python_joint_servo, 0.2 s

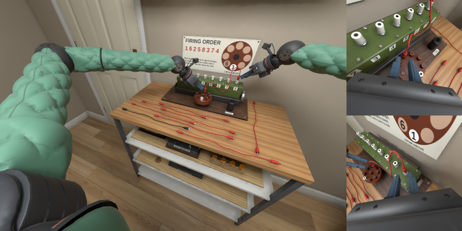R joints 103 40 -97 96 96 -45 5, 916 -50 1033, 44 56 -70, 79 -61 0, 21. L joints 106 54 -108 108 95 -35 2, 847 172 956, 46 -57 -68, -78 -62 -1, 21. Torso joints 535. Base. Camera 143 36 1305, 70 32 -64, 41 -91 0
right.servo_j([1.796, 0.693, -1.691, 1.673, 1.675, -0.779, 0.083])
right.gripper.move(0.021)
left.servo_j([1.851, 0.941, -1.888, 1.888, 1.662, -0.611, 0.029])
left.gripper.move(0.021)
torso.move(0.535)
base.move(0.000, 0.000, 0.000)

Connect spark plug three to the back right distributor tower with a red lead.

right.servo_j([1.849, 0.697, -1.688, 1.662, 1.800, -0.947, -0.032])
left.servo_j([1.907, 0.952, -1.881, 1.869, 1.818, -0.804, -0.126])
